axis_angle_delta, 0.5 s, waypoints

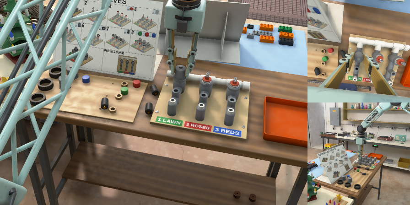R 790 -535 913, 0 0 -100, -43 -90 0, 38. Base. Camera -273 -190 1662, 75 -18 -63, -21 -98 3

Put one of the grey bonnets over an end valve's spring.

position: 0.0 0.0 -0.1; gripper: 5.3
base: 0.0 0.0 0.0
